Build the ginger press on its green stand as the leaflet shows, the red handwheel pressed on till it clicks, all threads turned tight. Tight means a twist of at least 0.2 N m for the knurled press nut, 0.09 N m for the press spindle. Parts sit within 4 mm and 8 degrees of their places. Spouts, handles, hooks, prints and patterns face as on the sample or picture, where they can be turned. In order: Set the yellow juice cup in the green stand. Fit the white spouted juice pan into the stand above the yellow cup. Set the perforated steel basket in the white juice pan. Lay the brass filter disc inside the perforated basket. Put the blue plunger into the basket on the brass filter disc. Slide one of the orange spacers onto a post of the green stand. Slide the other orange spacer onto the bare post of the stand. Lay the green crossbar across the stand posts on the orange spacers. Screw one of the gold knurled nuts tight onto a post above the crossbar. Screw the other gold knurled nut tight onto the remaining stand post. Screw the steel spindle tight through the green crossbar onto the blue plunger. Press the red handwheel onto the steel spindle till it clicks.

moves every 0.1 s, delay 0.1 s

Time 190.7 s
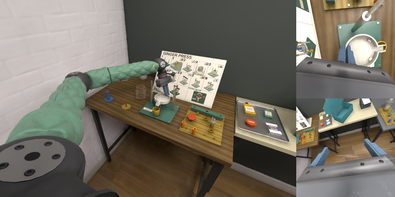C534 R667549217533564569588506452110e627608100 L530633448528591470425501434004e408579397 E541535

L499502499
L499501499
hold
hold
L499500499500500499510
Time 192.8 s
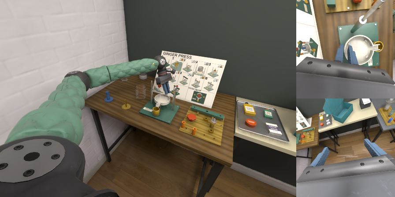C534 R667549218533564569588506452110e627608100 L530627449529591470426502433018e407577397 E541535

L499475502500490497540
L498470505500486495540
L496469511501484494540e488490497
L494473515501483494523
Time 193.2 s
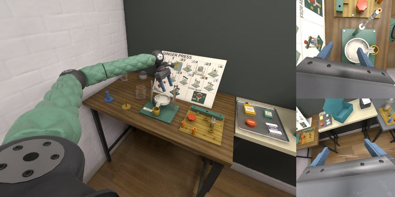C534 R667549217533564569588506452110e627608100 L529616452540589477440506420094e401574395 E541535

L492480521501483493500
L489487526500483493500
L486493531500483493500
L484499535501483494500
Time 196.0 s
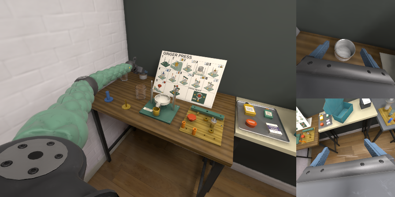C535 R667549217533564569588506452110e627608099 L482634556542553573587500451098e417585398 E541535

L501500499500499500500
hold
L500498498
L500498498
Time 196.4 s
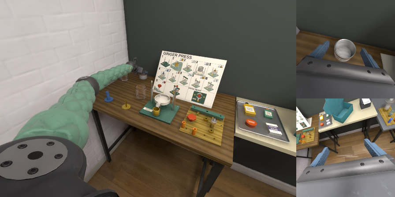C535 R667549217533564569588506452110e627608099 L482635557541553574587500451098e418585398 E541535

L500499499
L502503501
L504509503
L505514505
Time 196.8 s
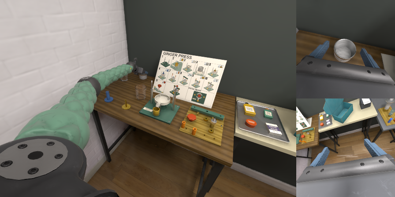C534 R667549217533564569588506452110e628608100 L483638558541553574587500451098e421587399 E541535

L506516506501499500500
L505513505
L503508503
L501503500
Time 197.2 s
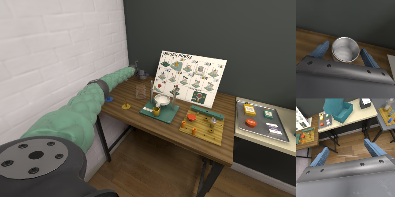C535 R667549217533565569588506452110e627608099 L485644561541553574588500452098e431590399 E541535

L500501499
L501499498
hold
hold
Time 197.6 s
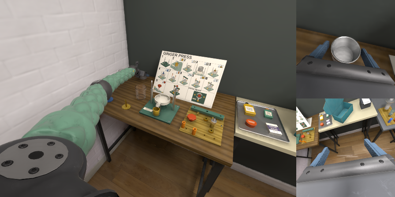C535 R667549217533564569588506452110e627609099 L485645561541553574588500452098e433591400 E541535

hold
hold
L499497497
L499497497500500500470
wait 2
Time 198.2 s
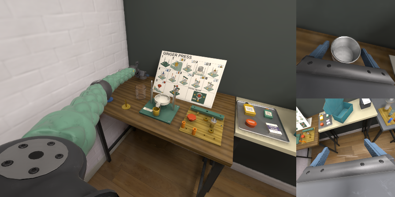C535 R667549217533564569588506452110e627609099 L485645561541553574588500452097e433591400 E541535

hold
hold
hold
hold
L500497497500500500504
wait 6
L499496496
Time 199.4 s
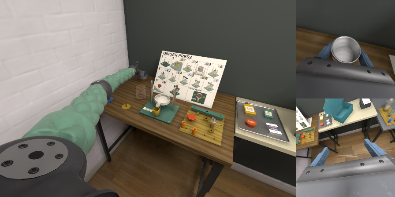C535 R667549217533564569588506452110e627609099 L485645561541553574588500452075e433591399 E541535

hold
hold
hold
hold
L500492497
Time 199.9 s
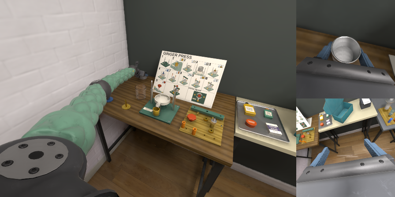C535 R667549217533564569588506452110e627608099 L485645561541553574588500452075e432591399 E541535

L500487497
L499485497
L500484496501501500500
L501475492501502500500
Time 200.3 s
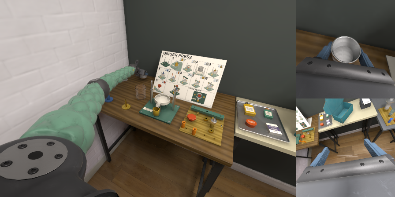C535 R667549217533564569588506452110e627609099 L485641561541553574587500452075e429589399 E541535

L504467486500503500500
L507466472500503500500
L512470458500503499500
L514474452500504499500
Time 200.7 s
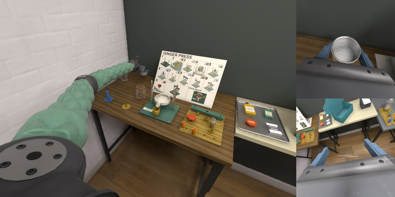C535 R667549217533564569588506452110e627609099 L488628550544553573586500449075e410581396 E541535

L516475451500505500500e462482489
L516476452499504500500
L516476451499504500500
L516478452500504500500
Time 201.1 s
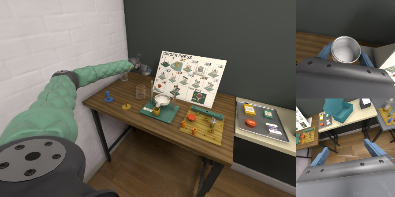C534 R667549218533564569588506452110e628609100 L495619530548553570583500444075e393574391 E541535

L515476452500504500500
L515476452500504500500
L515475451500504499500
L515476453499504499500
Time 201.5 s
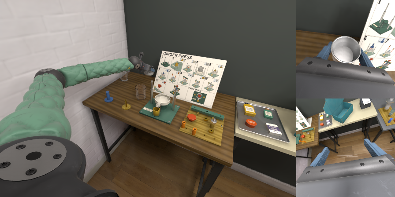C534 R667549218533564569588506452110e628608100 L501609510551552568580500440075e382569386 E541535

L515476452499504500500
L515477453500504500500
L515476453500504500500
L515476453500504500500
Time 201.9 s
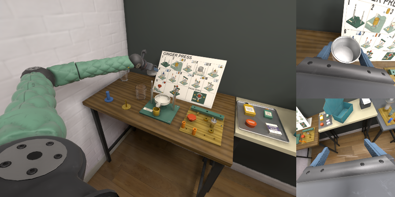C534 R667549218533564569588506452110e628608100 L507600490555553565576500435075e374566381 E541535

L515476452500503500500e492492495
L515477452500503500500e494493496
L515478452500504500500e495492497
L515485451500505500500e496495497
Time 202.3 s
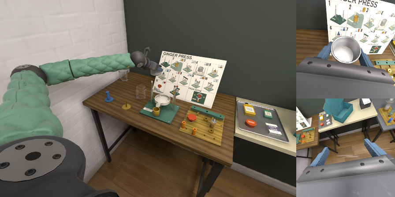C534 R667549218533564569588506452110e628608100 L514591470558553562573500432075e370562378 E541535

L515491451500505500500
L515504453499506500500
L514517456499506500500
L511532466500506500500
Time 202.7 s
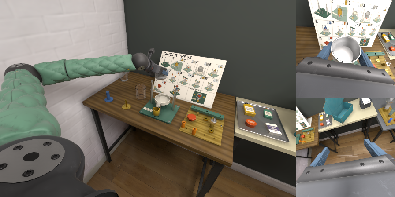C534 R667549218533564569588506452110e628608100 L520592450562553557568500426075e367561376 E541535

L508542475500505499500
L504543486500504499500
L501541492500504500500
L500534496500503500500
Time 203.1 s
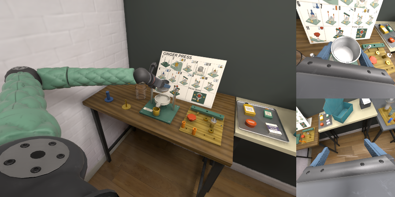C534 R667549218533564569588506452110e628608100 L523610443566553553563500422075e367564376 E541535

L500529497500502500500
L499521498
L499514499500501500500
L499507499
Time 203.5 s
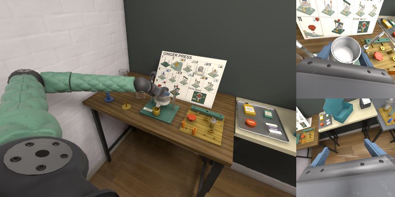C534 R667549218533564569588506452110e628608100 L523621442568553551561500421075e368567376 E541535

L499503500
hold
L499499499
hold
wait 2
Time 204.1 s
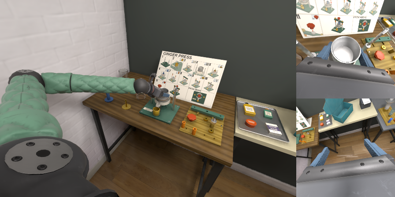C534 R667549218533564569588506452110e628608100 L523622442568553551561500420075e368567376 E541535

hold
L499499500
L499500501
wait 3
L500499499
L501500500
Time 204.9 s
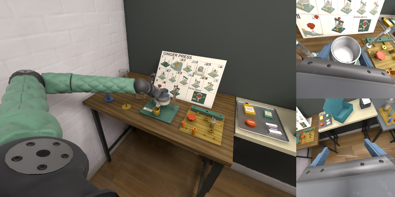C534 R667549218533564569588506452110e628608100 L523623443568553551561500420075e368567377 E541535

L501501501
L500503501
L500504500
L499504499
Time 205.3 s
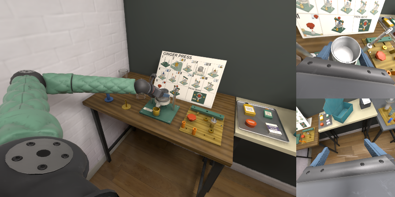C534 R667549218533564569588506452110e628608100 L523624444568553551561499420075e369568377 E541535

L499504499
L499504499
L500504499
L500504499
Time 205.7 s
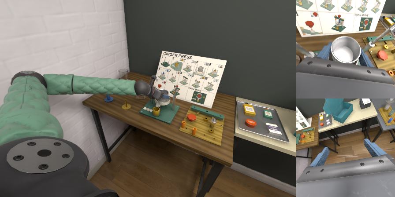C534 R667549218533564569588506452110e628608100 L523626444568553551561500420075e369569377 E541535

L499503499e504500503
L499502499
hold
hold
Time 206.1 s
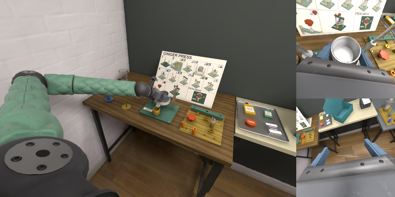C534 R667549218533564569588506452110e628608100 L523628444568553551561500420075e369569378 E541535

hold
L499499500500500500500
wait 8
L499499499500500500512
hold
hold
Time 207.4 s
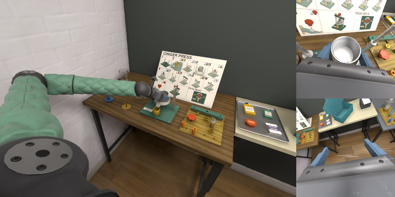C534 R667549218533564569588506452110e628608100 L523628444567553551561500420075e369569378 E541535

hold
hold
hold
L497492497
L494485494
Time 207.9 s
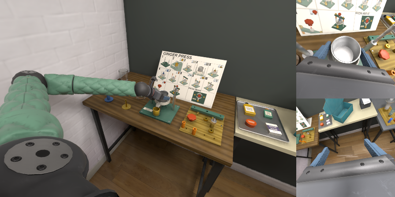C534 R667549218533564569588506452110e628608100 L523628443567553551561500420087e369568377 E541535

L490479492
L489478491
L492482493
L494487495499499500500
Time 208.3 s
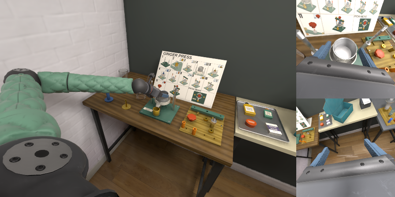C534 R667549218533564569588506452110e628608100 L519620441567553551561500420087e365564374 E541535

L489484493499497501500
L481480489498496501500
L468484482498494502500
L456493476498493503500
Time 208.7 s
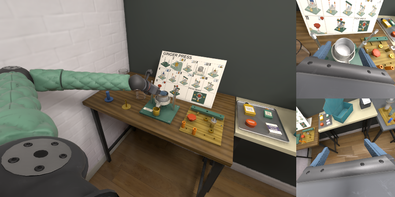C534 R667549218533565569588506452110e628608100 L513613437564555553564499423087e358558368 E541535

L449500475497492503500
L447504478497492502500
L447508487497492503500
L446511496496492503500e479480470
